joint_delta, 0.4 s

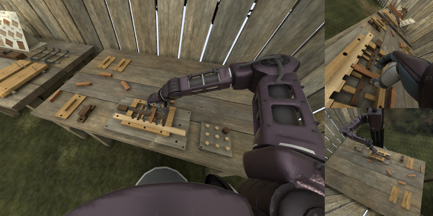R joints 96 33 -115 114 65 -35 33, 445 13 78, 0 0 -100, 48 88 0, 33, tips 12 17 104, 20 63 105, 6 63 105, -8 34 55, -18 33 48. Torso joints 649. Base. Camera 123 -7 539, 58 -4 -82, -7 -100 0

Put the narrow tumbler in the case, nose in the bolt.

R457518554515366379723501t500499500i500501500m500501500r500500500l500500501 B500500500
